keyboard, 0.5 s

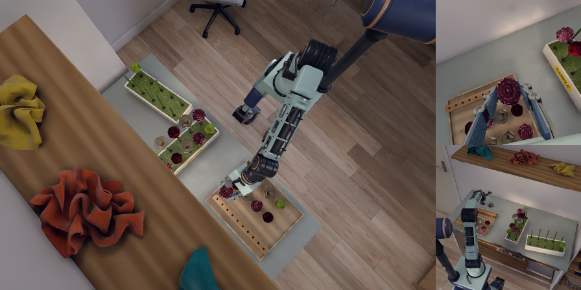R 37 998 -13, -40 87 -30, -59 1 81, 48. Base. Camera 1260, 0 98 18, 100 0 0

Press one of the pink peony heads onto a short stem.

> a72 r45 w87 e9 x2
